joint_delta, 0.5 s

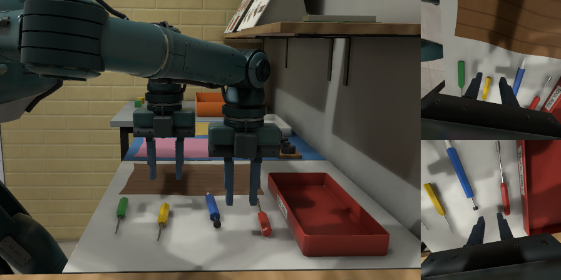R joints 91 45 -100 91 -89 82 -43, 504 -233 63, -1 0 -100, 100 -2 -1, 28. L joints 88 -3 -95 88 88 -85 -2, 376 -105 68, 1 1 -100, 100 -5 1, 38. Torso joints 317. Base. Camera 413 -948 315, 5 98 -21, 100 -5 1

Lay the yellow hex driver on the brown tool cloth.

R482443507372506495445500 L478428494406484511482500 B500500500
